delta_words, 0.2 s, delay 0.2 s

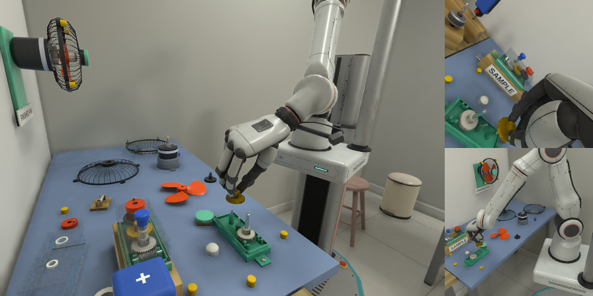R 45 257 514, -27 95 17, -86 -16 -48, 6, tips 21 51 177, 34 83 178, 9 75 177, -15 60 81, -31 59 74. Base. Camera 1176, 1 29 96, 100 -4 0

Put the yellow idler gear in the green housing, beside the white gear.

R right 10 down 24 near 26 tipnear 1 ccw 3 tipright 1 close 6t502506499i499495498m500501500r500500500l501500500
